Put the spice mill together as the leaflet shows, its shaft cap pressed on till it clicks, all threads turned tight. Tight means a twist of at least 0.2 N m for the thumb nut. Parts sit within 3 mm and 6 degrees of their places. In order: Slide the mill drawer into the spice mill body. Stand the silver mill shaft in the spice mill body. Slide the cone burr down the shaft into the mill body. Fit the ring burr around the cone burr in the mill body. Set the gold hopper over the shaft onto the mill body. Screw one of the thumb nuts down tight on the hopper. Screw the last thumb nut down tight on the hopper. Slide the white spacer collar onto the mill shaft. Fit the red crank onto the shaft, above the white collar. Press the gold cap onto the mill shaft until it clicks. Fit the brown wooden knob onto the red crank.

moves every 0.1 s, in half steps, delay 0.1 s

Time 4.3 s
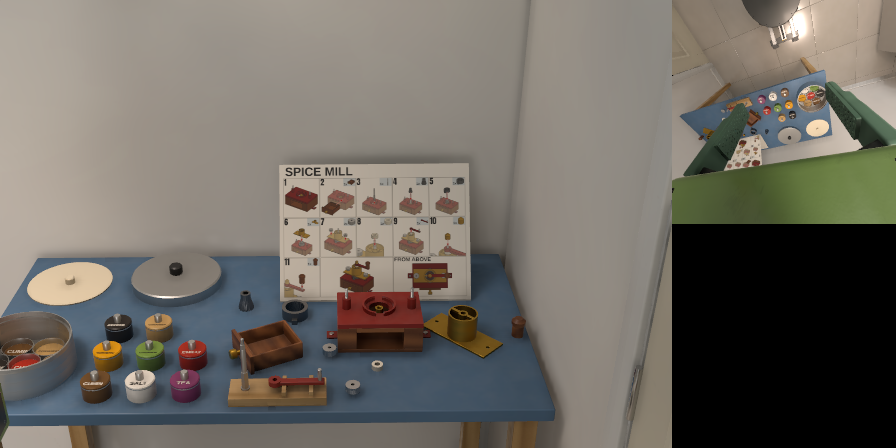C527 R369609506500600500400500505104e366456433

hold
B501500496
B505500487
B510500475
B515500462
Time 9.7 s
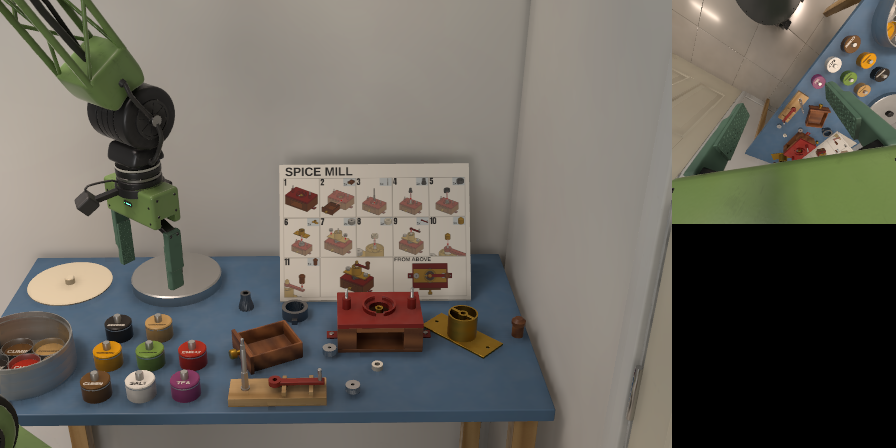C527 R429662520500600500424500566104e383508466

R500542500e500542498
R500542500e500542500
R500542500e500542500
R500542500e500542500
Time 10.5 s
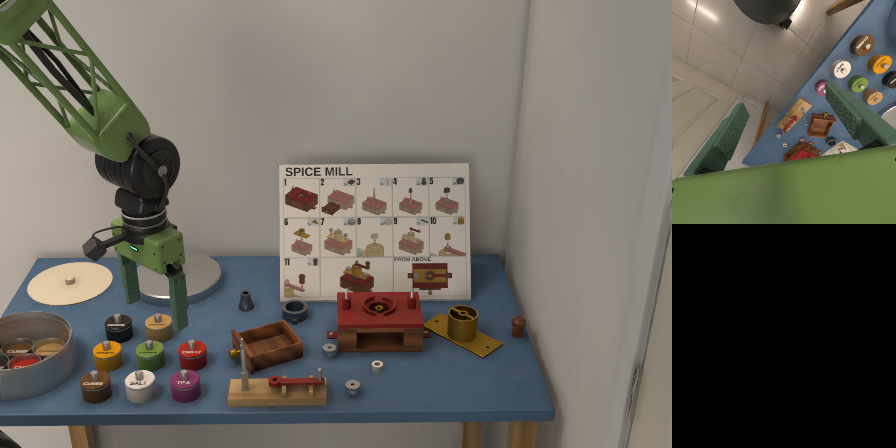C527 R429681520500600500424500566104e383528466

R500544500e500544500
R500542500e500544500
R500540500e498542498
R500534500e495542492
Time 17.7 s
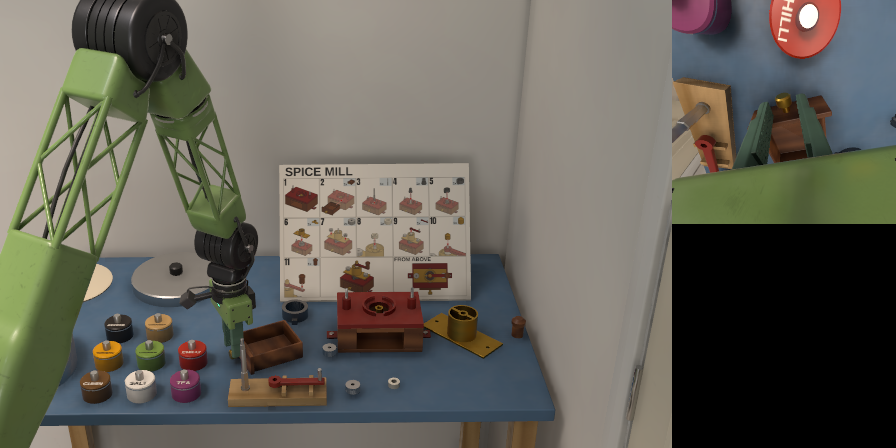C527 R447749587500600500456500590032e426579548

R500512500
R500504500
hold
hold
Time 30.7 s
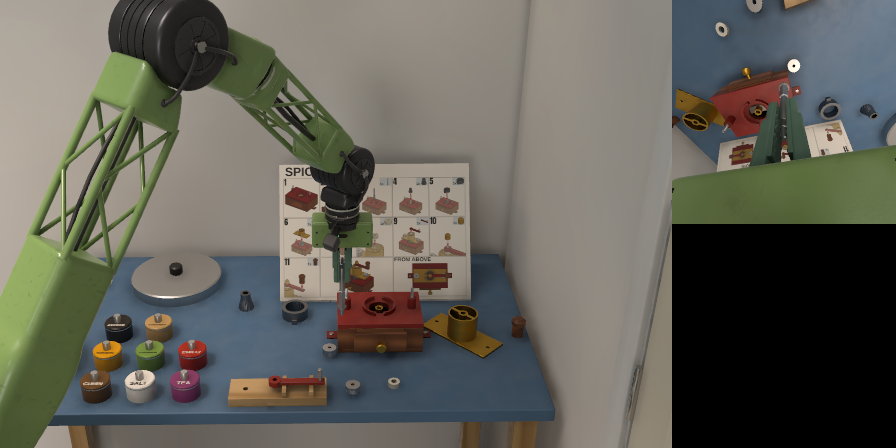C527 R505713599499600499400499500009e444578533

R578492556
R568506549
R546520533
R522526518
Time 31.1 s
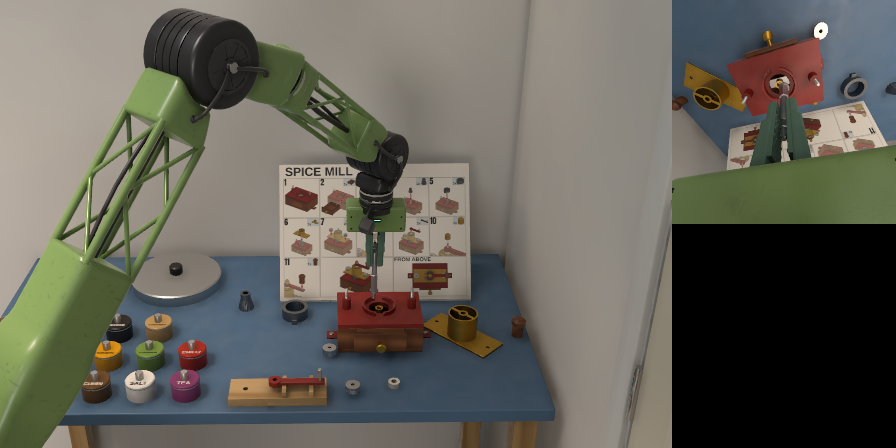C527 R518713609499600500400499500009e451585539

R507518505
hold
hold
hold
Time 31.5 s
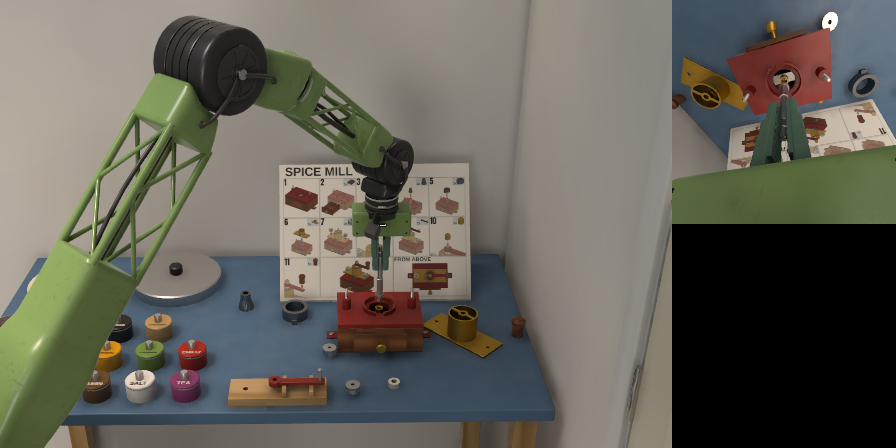C527 R519716610500600500400500500009e454588541

R500502500
R500506500500502500500
R500510500
R500510500
R500510500
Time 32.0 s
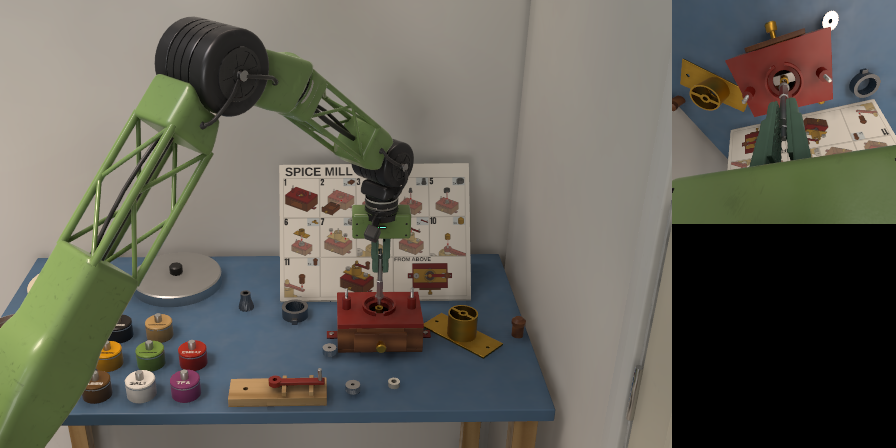C527 R519718610500600500400500501009e454589542

R500512500
R500512500
R500510500
R498510500
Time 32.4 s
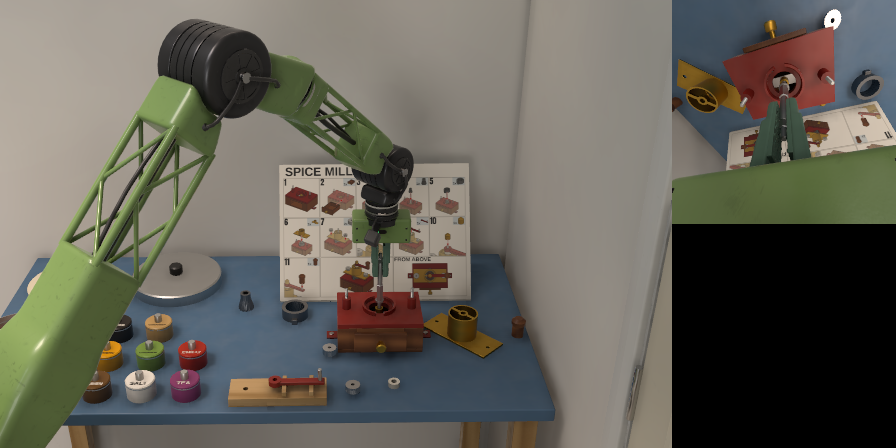C527 R519720610500600500400500500009e455589542

R500512500
R500512500
R500510500
R500508500
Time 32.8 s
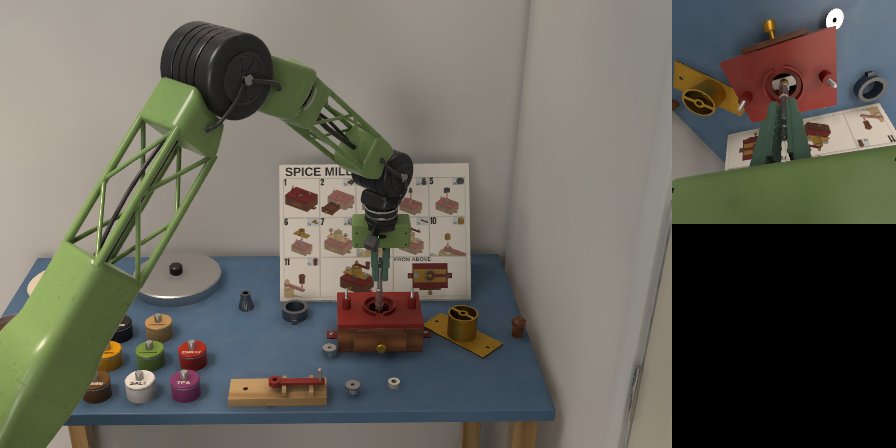C527 R519723610500600500400500500009e456590543

hold
R500502500
hold
hold
R500500500500500500510
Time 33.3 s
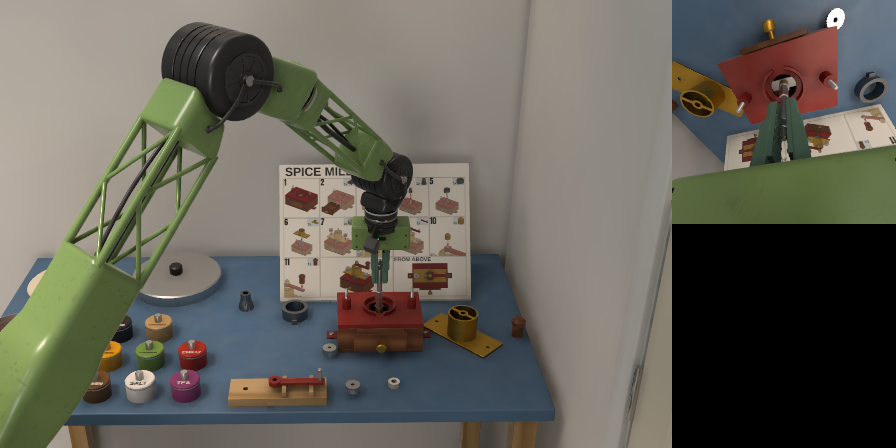C527 R519724610500600500400500500009e456591543

hold
hold
hold
hold
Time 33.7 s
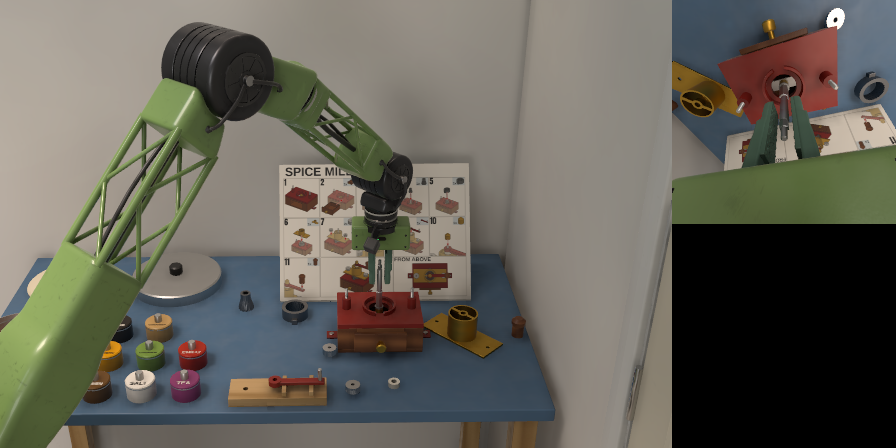C527 R519724610500600500400500500019e456591543

hold
hold
R500472500500500500519
R498440500
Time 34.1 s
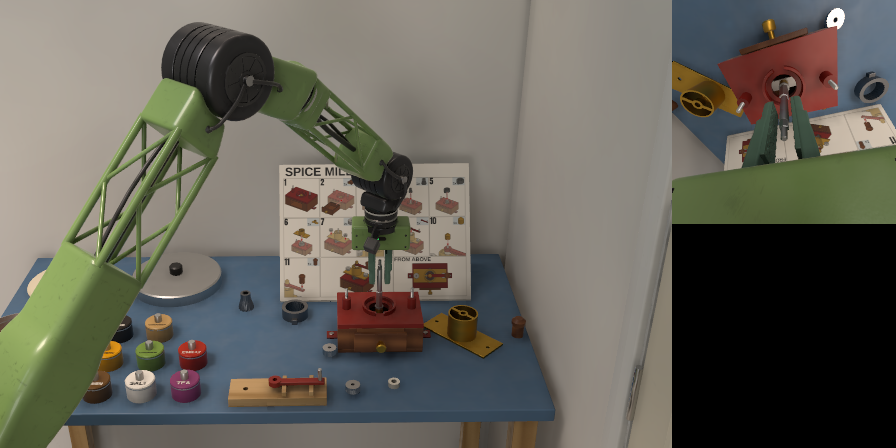C527 R519723610500600500400500500019e456591543

R486416503
R471420511
R442454524
R415496533
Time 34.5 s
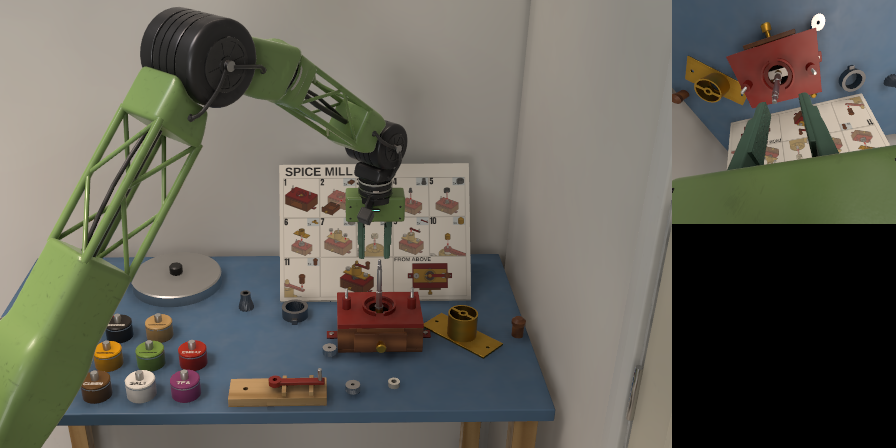C527 R513707613500600500400500501038e448583539

R400526541
R400530539
R402532539
R402536539
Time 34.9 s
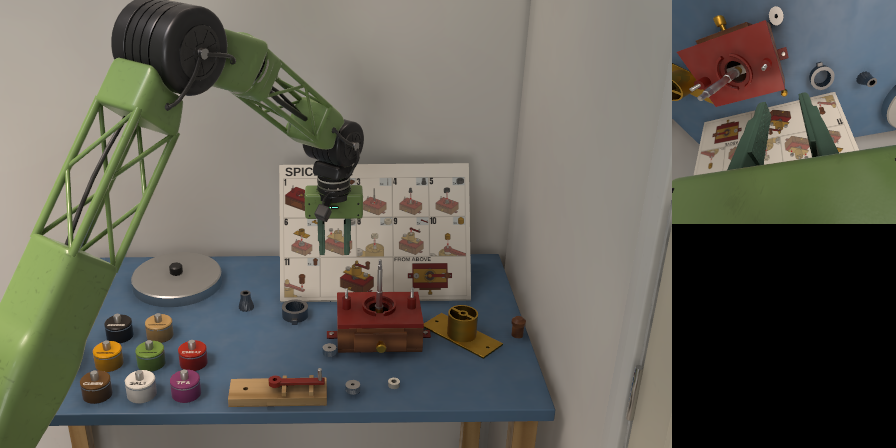C527 R494712620500600500400500501038e440582543

R399534537
R401534537
R402534539
R402536539
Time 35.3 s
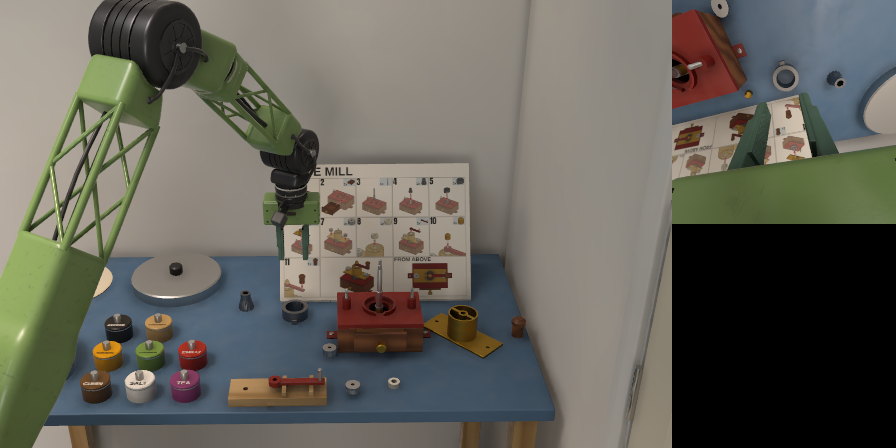C527 R471720629500600500400500501038e428582552

R403538538
R409546536
R429560528
R452572517
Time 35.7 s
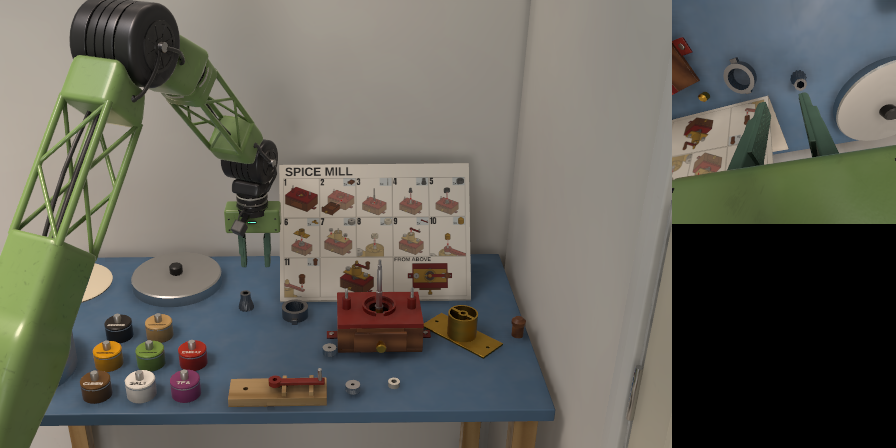C527 R453728636500600500400500501038e421584559

R475566509
R490548505
R498526500
hold
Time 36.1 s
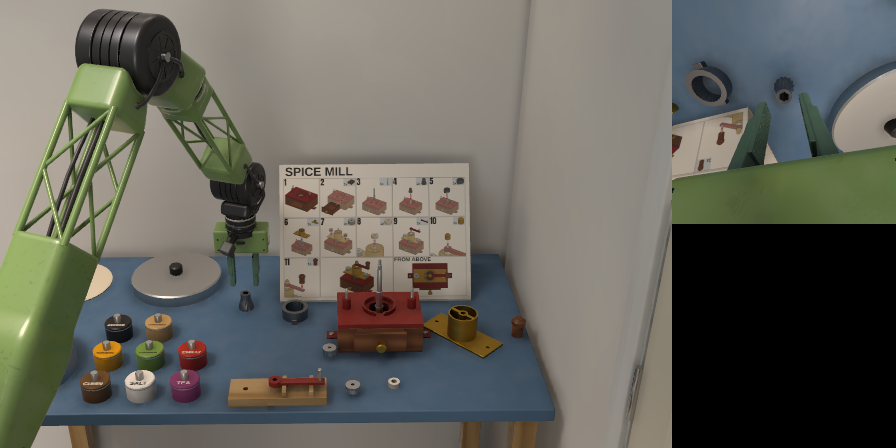C527 R448741637500600500400500501038e419590566

hold
hold
R500518500
R500536500
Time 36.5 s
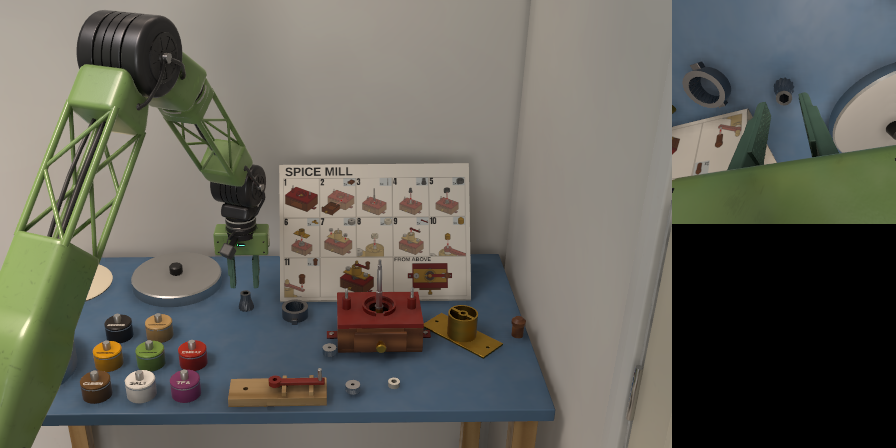C527 R448741637500600500400500500038e420591567

R500540502
R500530500
R500514500
hold
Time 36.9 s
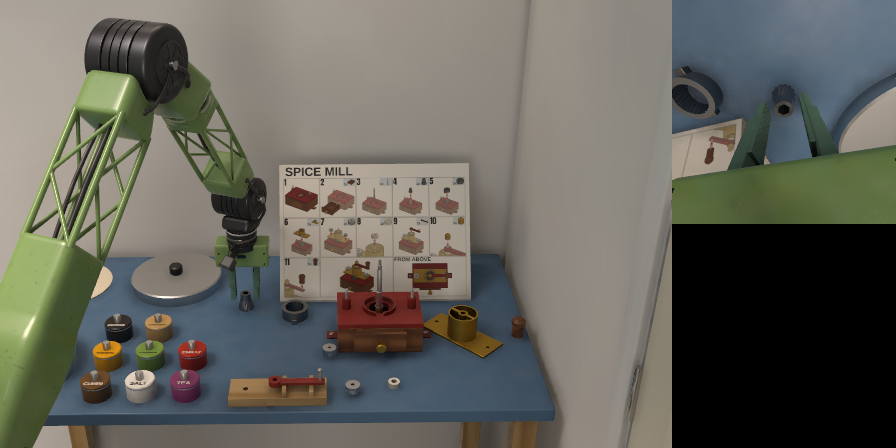C527 R448749637500600500400500500038e421595571

hold
hold
R500500500500500500462
hold
hold
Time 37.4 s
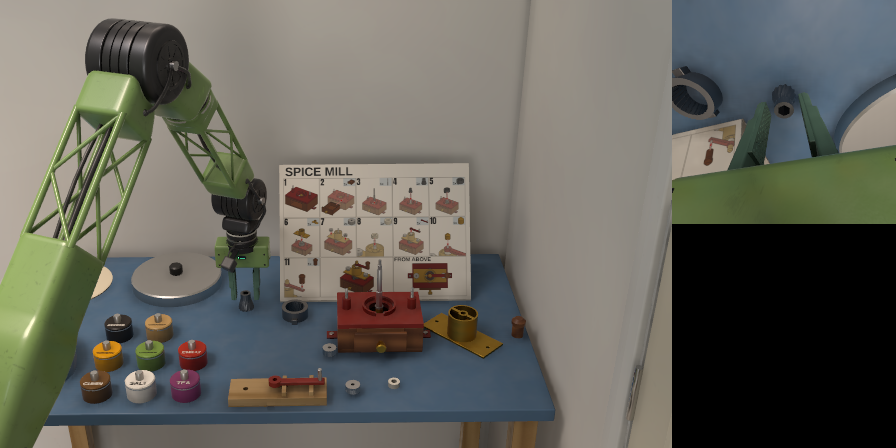C527 R448749637500600500400500500034e421595571

hold
hold
hold
hold
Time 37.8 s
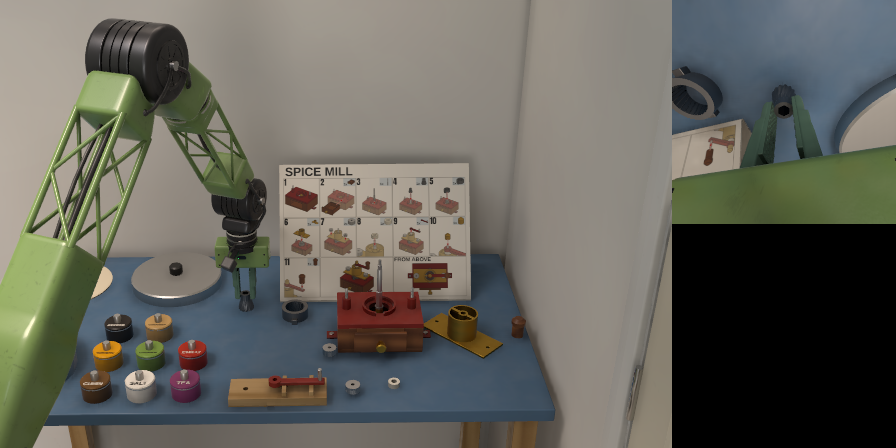C527 R448749637500600500400500500021e421595571

hold
R504470500
R510436497
R527410489502496500500
R546406481500494500500
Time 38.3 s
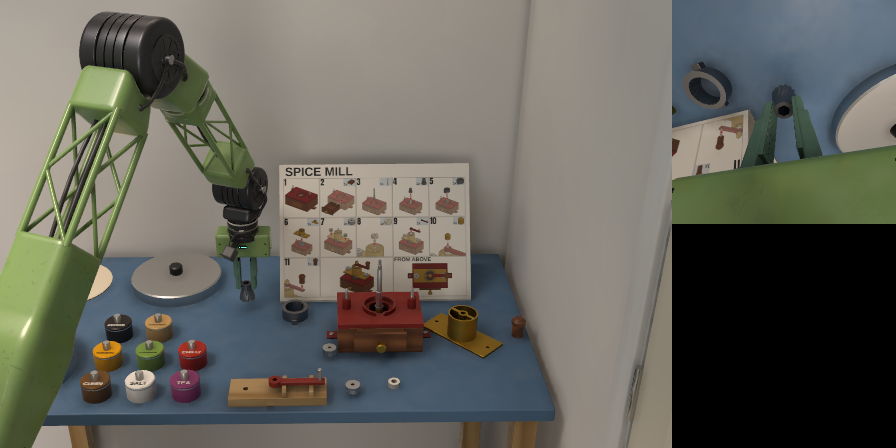C527 R451738637500600500400500499021e420589565

R566412473500492500500
R577422470500490500500
R591438466500488500500
R597446464500488500500
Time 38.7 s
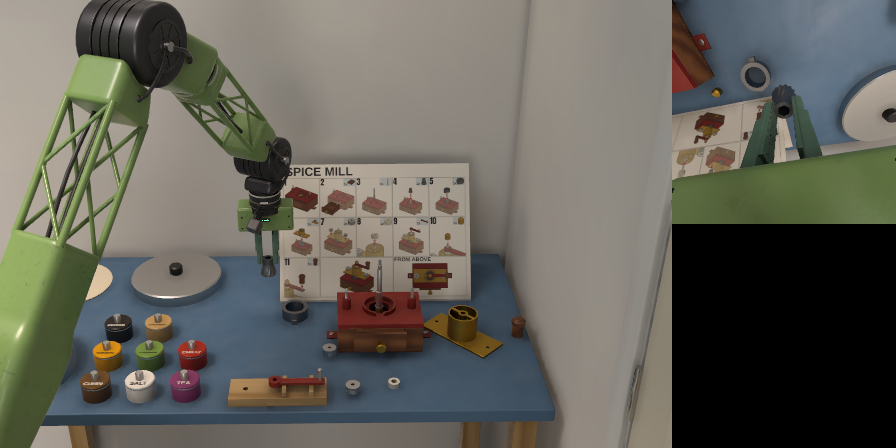C527 R464722631500600500400500493021e424583555

R598450461500488498500
R598452461500486498500
R598454461498486500500
R600456461498488500500
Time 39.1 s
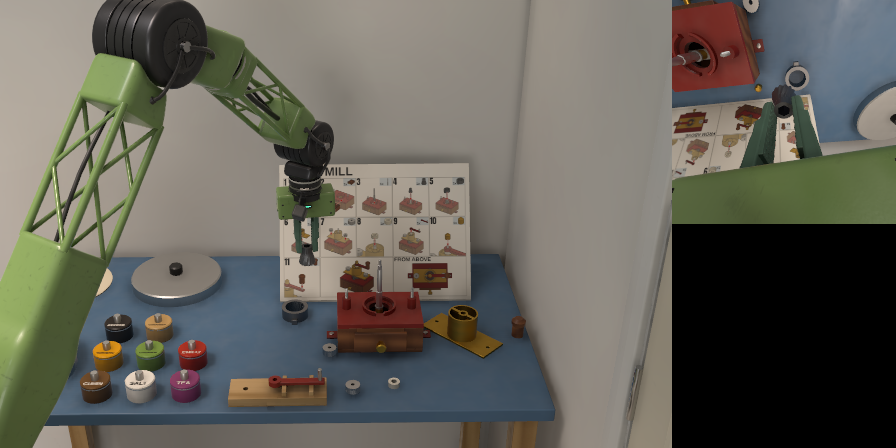C527 R485712623500600500401500484021e433580546

R600456461500488500500
R598456461500488498500
R597460464500488498500
R589470466500488500500
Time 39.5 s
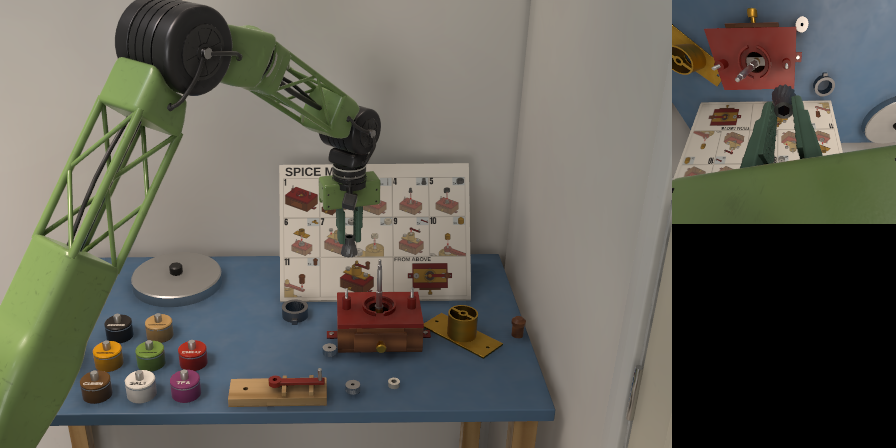C527 R509701614500600500403500474021e444580538

R566490475500490500500
R541506484
R517510494500498498500
hold
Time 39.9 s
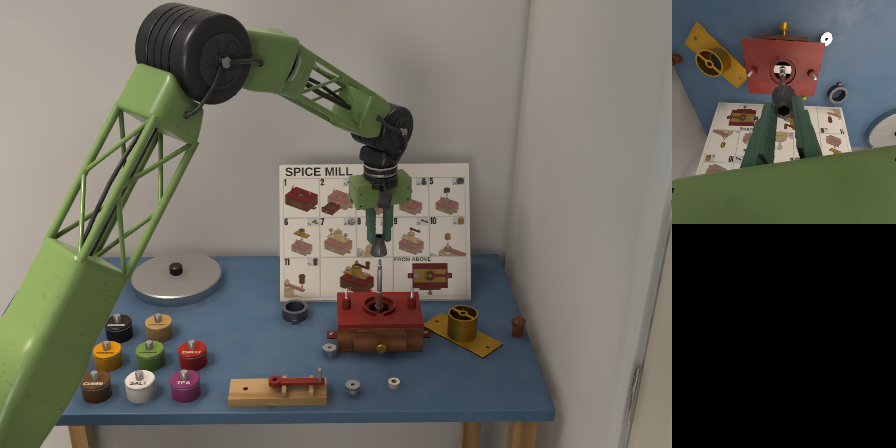C527 R519701611500600500405500469021e449582536

hold
hold
R500514500
R500528500
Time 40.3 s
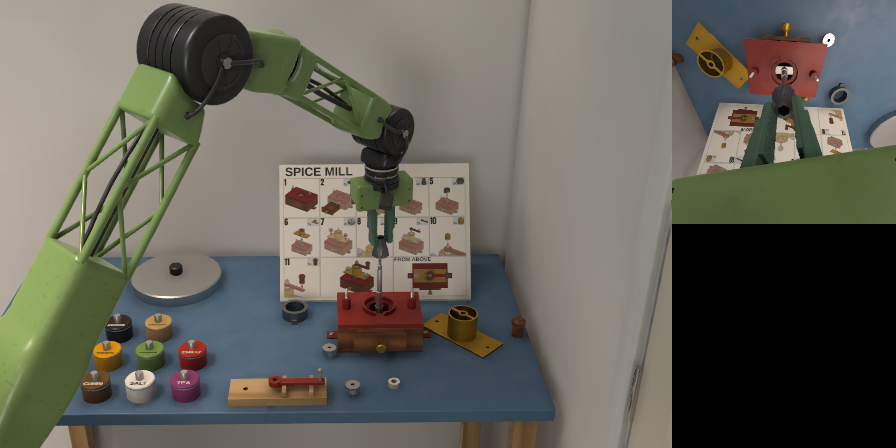C527 R519702610500600500405500469021e450583537

R500542500
R500548500
R500558500
R500562500
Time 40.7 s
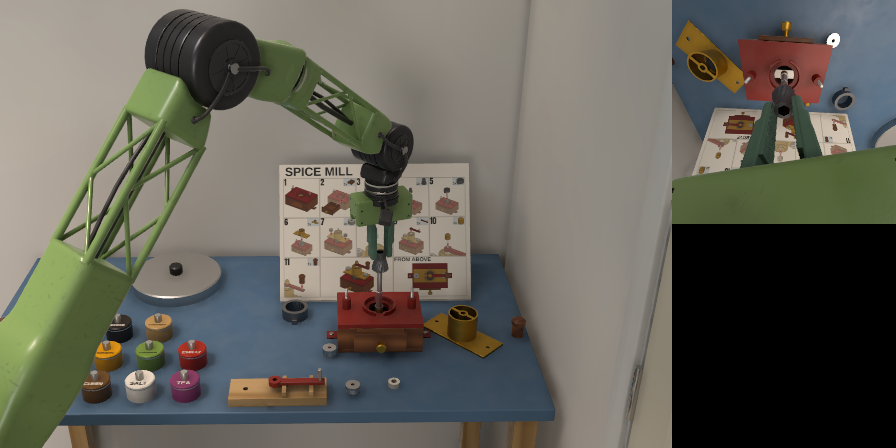C527 R519713610500600500405500469021e453586540

R500552500
R498538500
R500522500
hold
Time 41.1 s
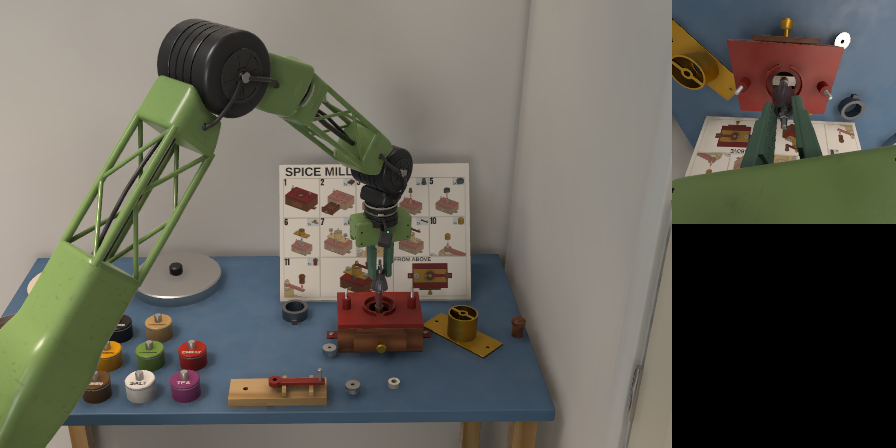C527 R519721610500600500405500469021e455589542

hold
hold
R500500500
R498504500
R498508500
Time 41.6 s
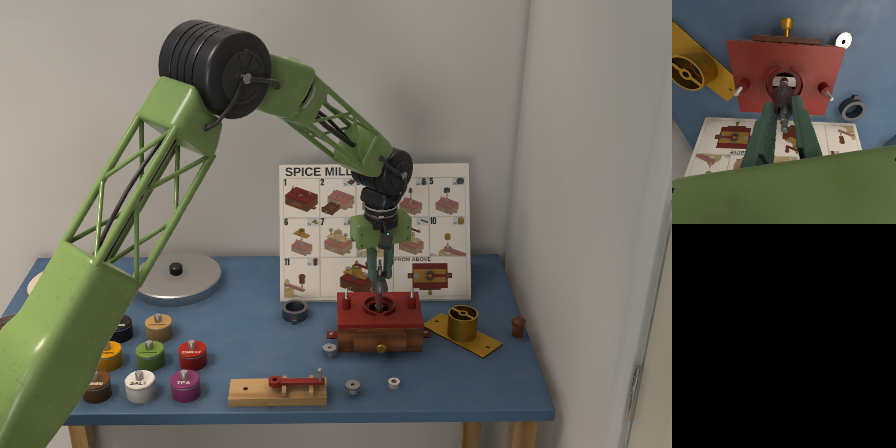C527 R519721610500600500405500469021e455590543

R500510500
R502510500
R500510500
R500510500
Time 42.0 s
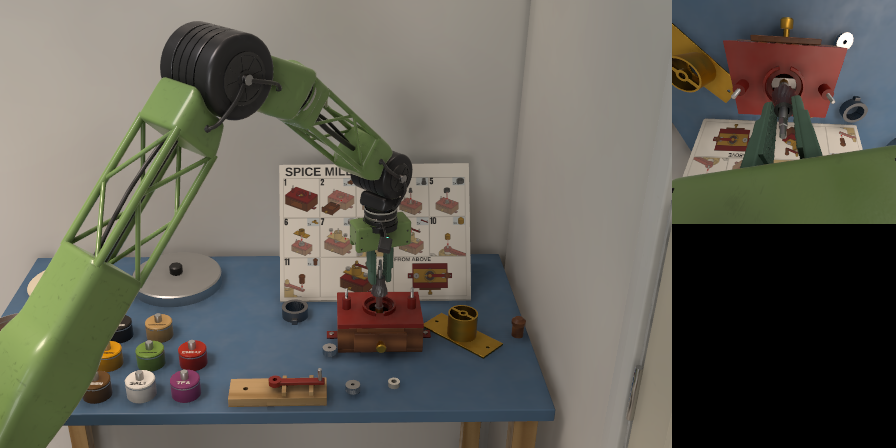C527 R519724610500600500405500469021e456591543

R500510500
R500512500
R500512500
R500510500
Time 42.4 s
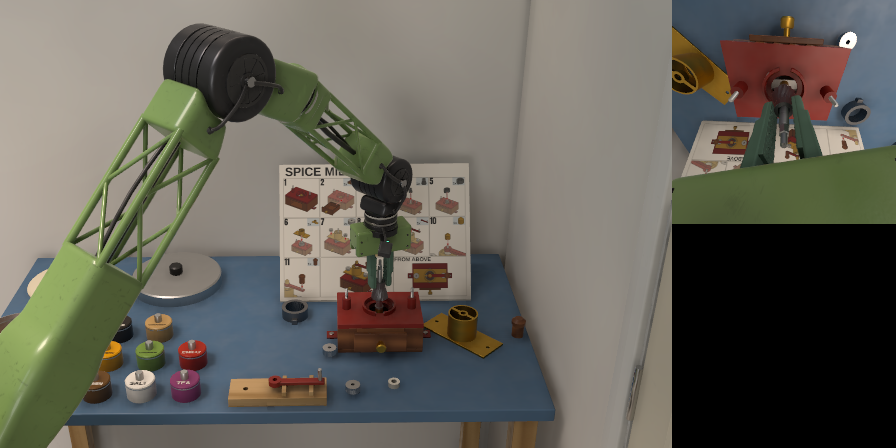C527 R519726610500600500405500469021e457592544

R500510500
R500510500
R500512500
R500512500
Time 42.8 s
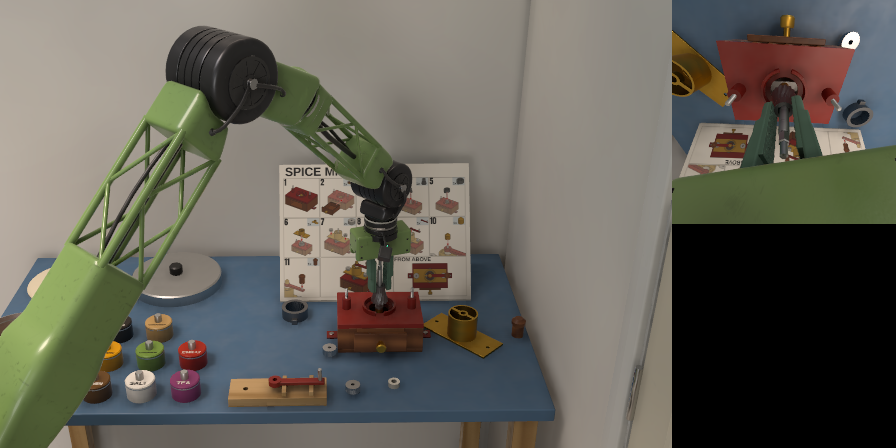C527 R519728611500600500405500469021e457593545

R500510500
R500508498
R498506498
R500502500
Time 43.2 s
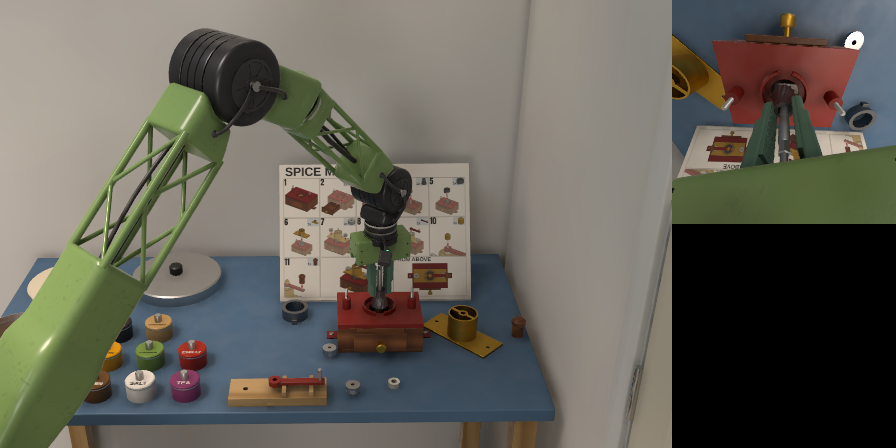C527 R519731610500600500405500469021e458594545

hold
hold
hold
R500500500500500500511
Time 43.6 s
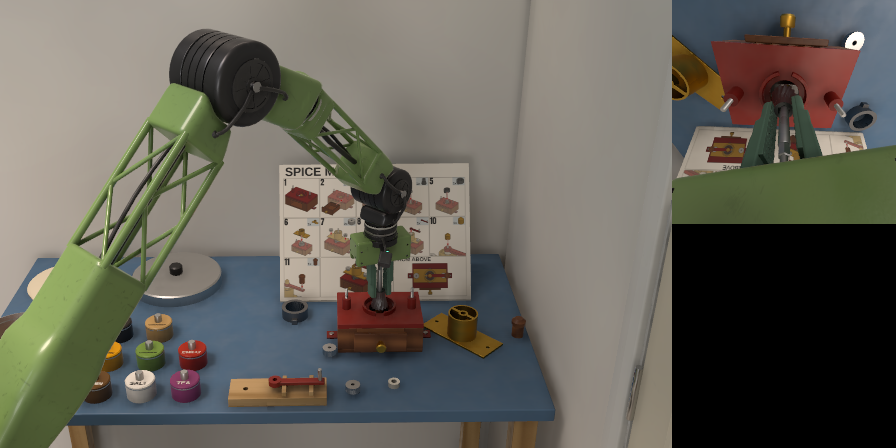C527 R519731610500600500405500469021e458594546

hold
hold
hold
hold
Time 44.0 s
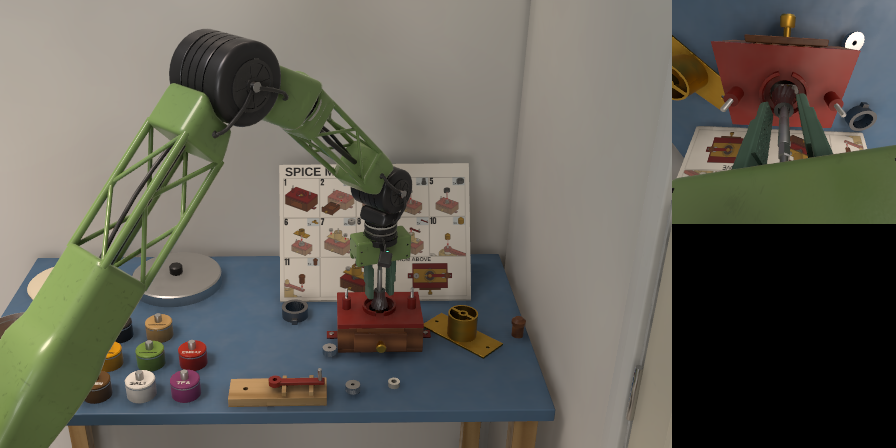C527 R519731610500600500405500469032e458594546

hold
R500472500500500500536
R500442500
R498412498
R496404502
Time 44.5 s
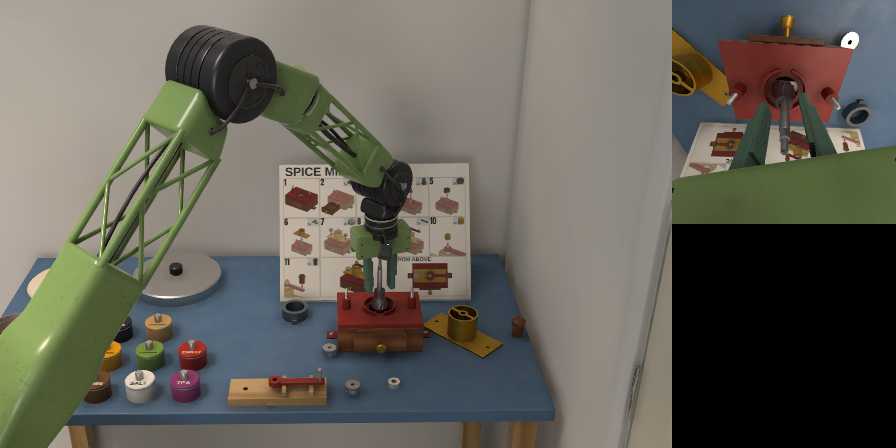C527 R519725610500600500405500469042e456591544

R479406508496504498500
R458430517490506499500
R435478529482510498500
R421522534477512496500
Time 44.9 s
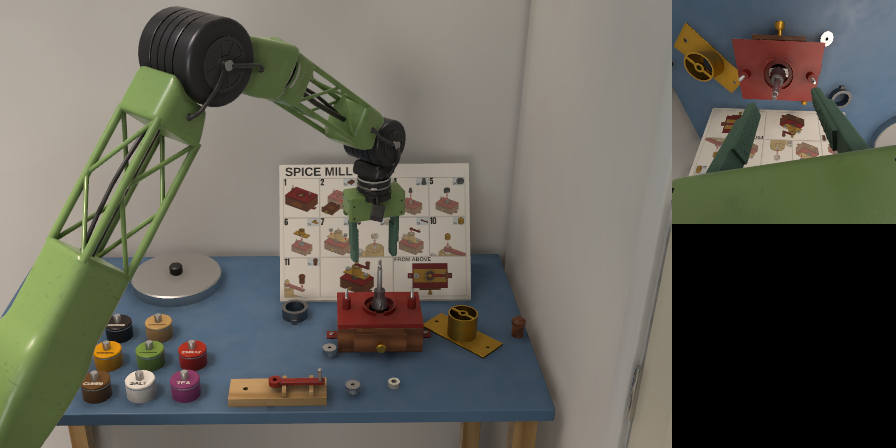C527 R515706612501600497404500471068e448584540

R413548537477512496500
R415556533479512496500
R419560533479512496500
R421562532479512496500
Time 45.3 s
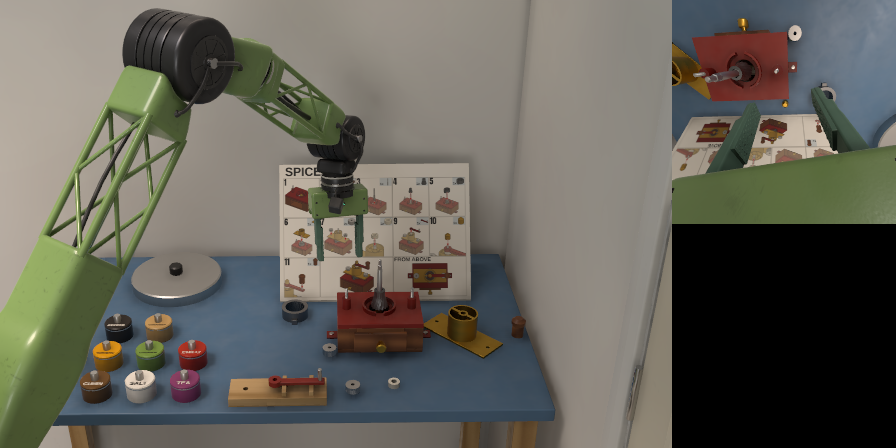C527 R497714619503598481402499480068e441588552

R427568532481512496500
R433574529484510498500
R444578524486508497500
R458578517490506499500
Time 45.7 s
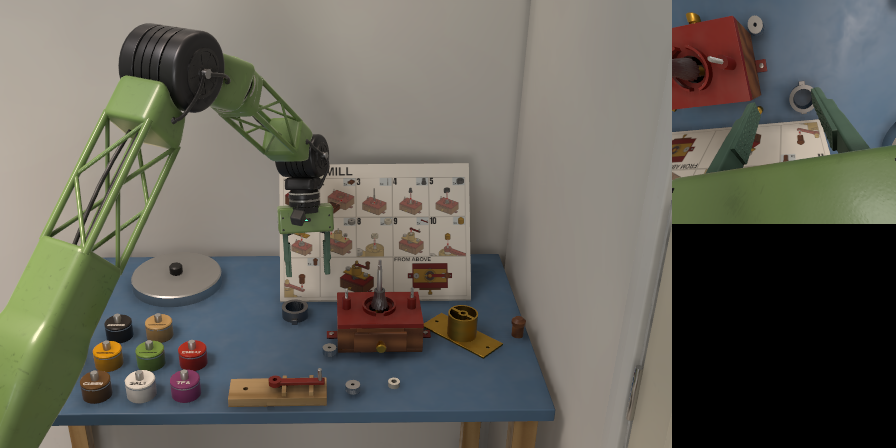C527 R482728626504595468401500488068e435597566

R477564508494504501500
R490546503
R498524500
hold
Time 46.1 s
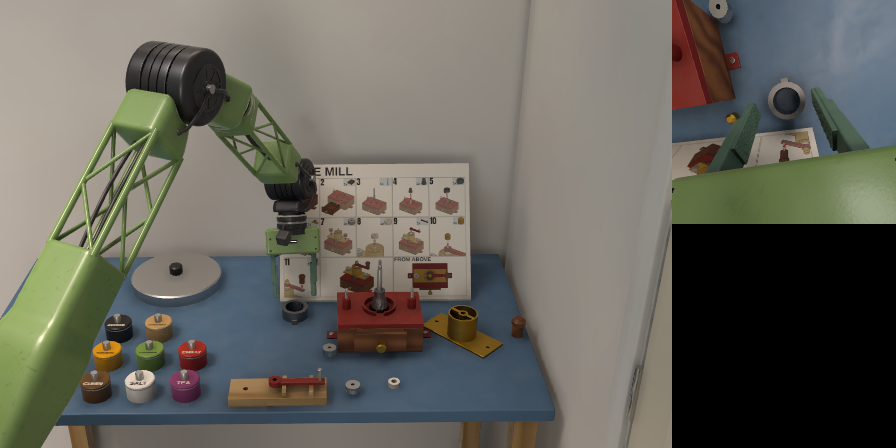C527 R475743628503593462400500492068e435606576

hold
hold
R500518500
R500534500
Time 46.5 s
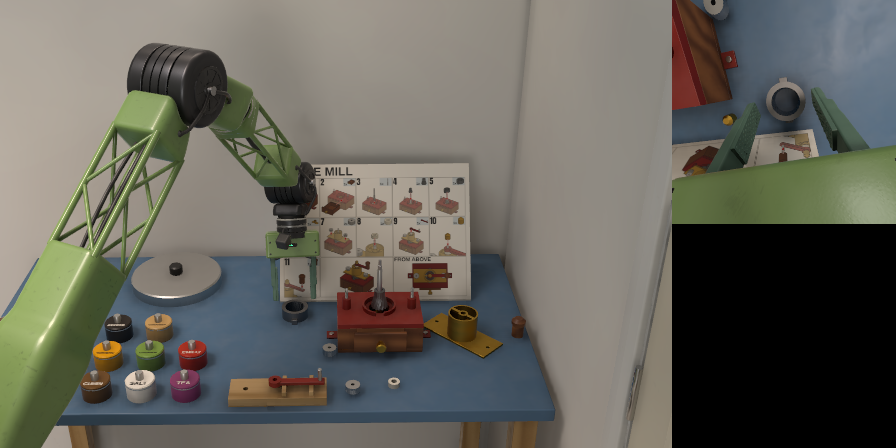C527 R476743628503593463400500491068e435607576

R500538502
R500528500
R500516500
hold
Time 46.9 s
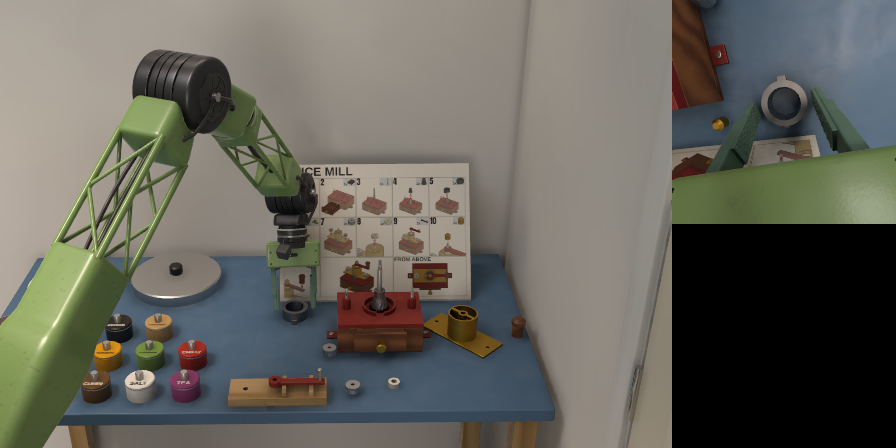C527 R476750628503593463400500492068e436610578

hold
hold
hold
R500500500500500500460
R500500500500500500460
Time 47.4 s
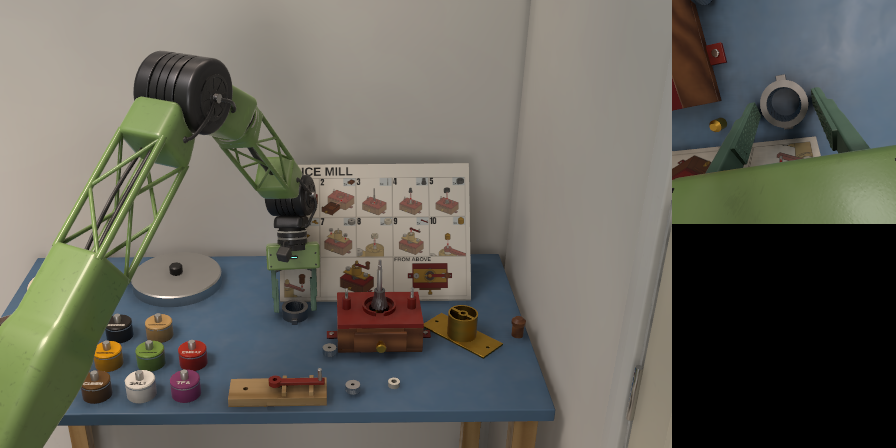C527 R476750628503593463400500491068e436610578

R500500500500500500460
R500500500500500500460
R500500500500500498490
R500500500500500498490
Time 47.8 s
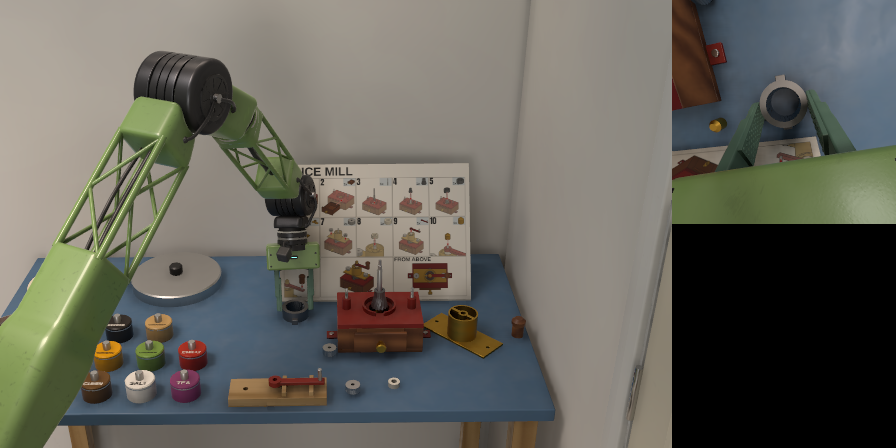C527 R476750628503593463400500492055e436610579

R500500500500500500490
hold
hold
hold
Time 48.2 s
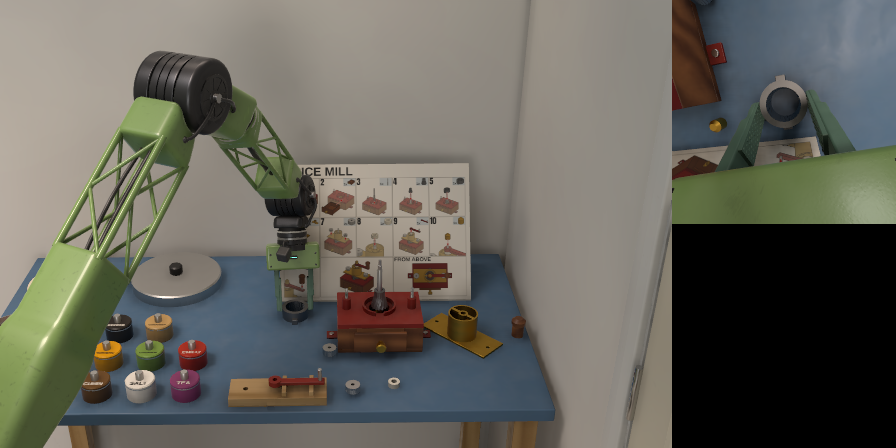C527 R476750628503593463400500492055e436610579

hold
R500468500
R502436500
R506404495
R514394495
R527388489
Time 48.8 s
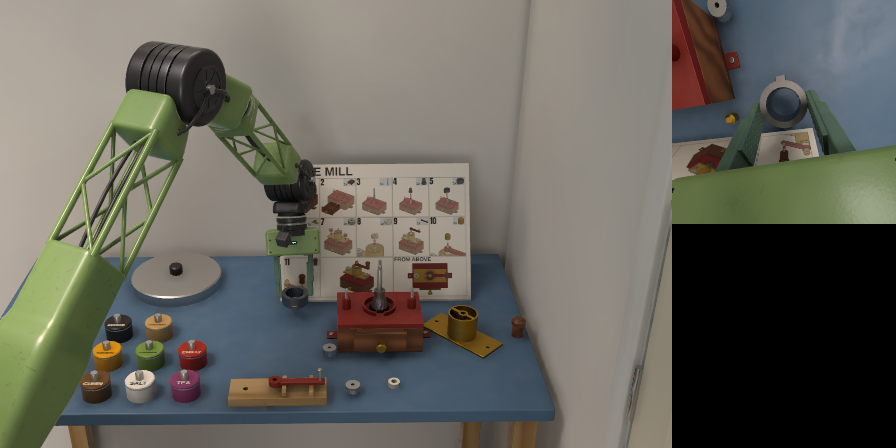C527 R477736628503593463400500491055e434601571

R542396483
R560408476
R571418468
R583432463
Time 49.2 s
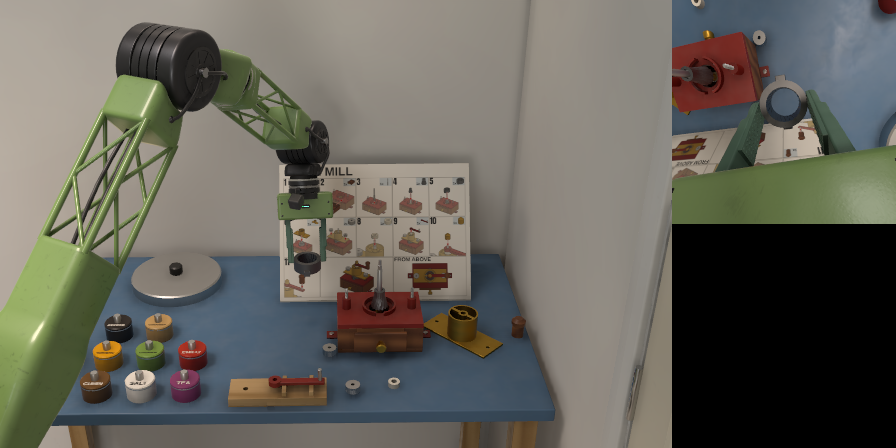C527 R485717624503593463400500491055e435595564

R592444460
R598456459
R596468460
R590492460
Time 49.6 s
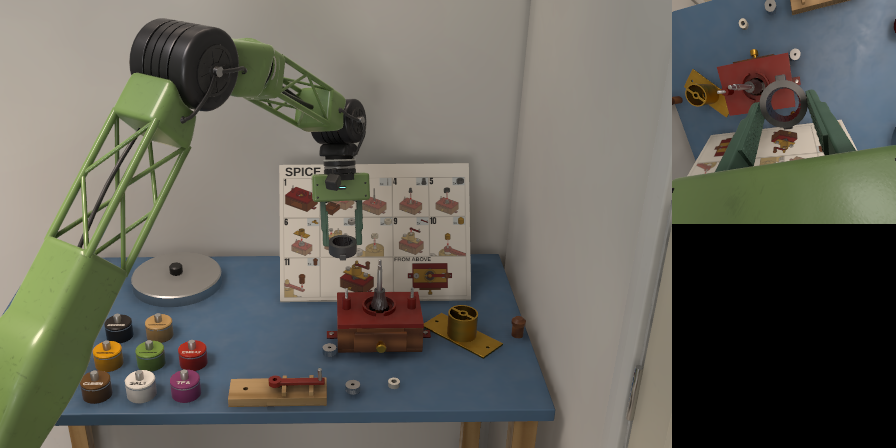C527 R504704616503593463400500492055e443592556

R577520466
R546556481
R515574494
R500570500
